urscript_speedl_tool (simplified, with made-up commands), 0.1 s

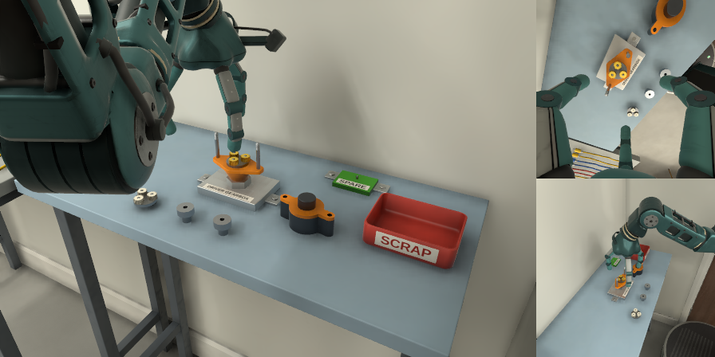R -82 268 594, 0 100 0, -49 0 -87, 113, tips 0 -66 153, 55 32 153, -55 32 153. Base. Camera 393, -1 52 85, 100 1 0

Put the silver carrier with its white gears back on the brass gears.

speedl(in_tool([-0.076, 0.058, -0.002, 0.00, 0.00, 0.00]), a=5)
rq_move(89)
set_thumb([0.000, 0.030, 0.000])
set_index([-0.030, -0.017, 0.000])
set_middle([0.030, -0.017, 0.000])
set_base([0.000, 0.000, 0.00])
